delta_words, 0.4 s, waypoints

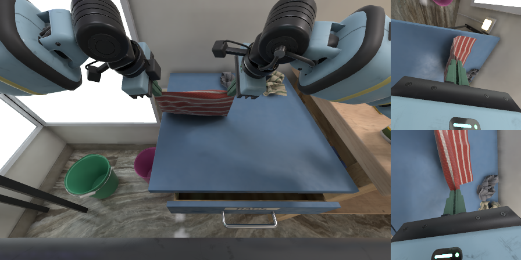R 106 275 359, -17 88 44, 1 -45 90, 2. L -110 274 357, 17 89 43, -1 -43 90, 2. Base. Head 0 52. Camera 572, 0 79 62, 100 0 0

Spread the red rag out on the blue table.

R down 45 near 50 tipnear 2 open 2 L right 1 down 44 near 51 tipnear 2 open 3 B500500500
